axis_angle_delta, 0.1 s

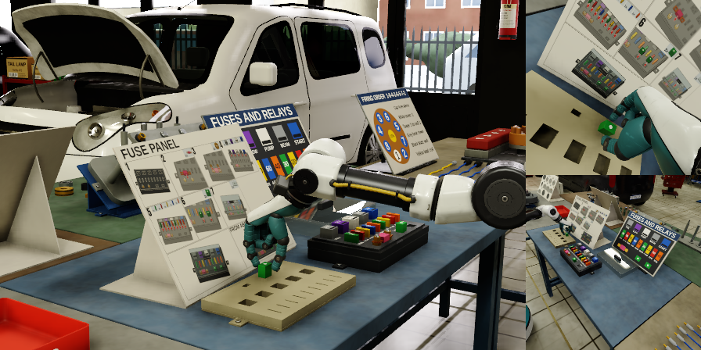R 686 -207 48, 0 0 -100, 98 -20 0, 15, tips 15 26 124, 15 68 125, 6 44 74, -10 40 66, -22 39 59. Base. Camera 210 970 457, 37 -91 -19, -92 -38 1

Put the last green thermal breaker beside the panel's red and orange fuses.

position: 0.0 0.0 -0.1; rotation: 0.40 -0.92 -0.02 0.1; gripper: 1.3; thumb: 0.1 0.2 0.0; index: 0.0 -0.2 0.0; middle: 0.0 0.0 0.0; ring: 0.0 0.0 0.0; little: 0.0 0.0 0.0
base: 0.0 0.0 0.0
